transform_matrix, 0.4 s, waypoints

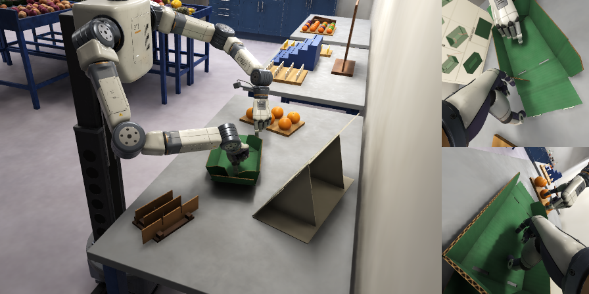R 528 -110 864, 22 5 -97, -8 100 3, 38, tips 12 11 120, 15 86 123, 6 44 74, -10 40 66, -22 39 60. L 562 128 914, -4 21 -98, -25 95 21, 45, tips 13 -5 121, 15 -87 123, 6 -44 75, -10 -40 66, -21 -39 60. Base. Camera 700 -1263 1624, -17 85 -50, 97 22 4
right matrix: -0.973 -0.078 0.218 0.528 -0.070 0.997 0.045 -0.110 -0.221 0.029 -0.975 0.864; gripper: 0.038; thumb: 0.012 0.011 0.120; index: 0.015 0.086 0.123; middle: 0.006 0.044 0.074; ring: -0.010 0.040 0.066; little: -0.022 0.039 0.060
left matrix: -0.967 -0.251 -0.043 0.562 -0.254 0.945 0.205 0.128 -0.011 0.209 -0.978 0.914; gripper: 0.045; thumb: 0.013 -0.005 0.121; index: 0.015 -0.087 0.123; middle: 0.006 -0.044 0.075; ring: -0.010 -0.040 0.066; little: -0.021 -0.039 0.060
base: 0.000 0.000 0.000

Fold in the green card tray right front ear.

right matrix: -0.977 -0.079 0.200 0.528 -0.075 0.997 0.024 -0.114 -0.201 0.008 -0.980 0.848; gripper: 0.043; thumb: 0.012 0.008 0.120; index: 0.017 0.089 0.124; ring: -0.010 0.041 0.065; little: -0.021 0.039 0.059
left matrix: -0.970 -0.239 -0.047 0.570 -0.243 0.949 0.202 0.065 -0.003 0.207 -0.978 0.916; gripper: 0.046; thumb: 0.013 -0.005 0.122; index: 0.015 -0.088 0.122; middle: 0.006 -0.043 0.075; ring: -0.010 -0.041 0.066
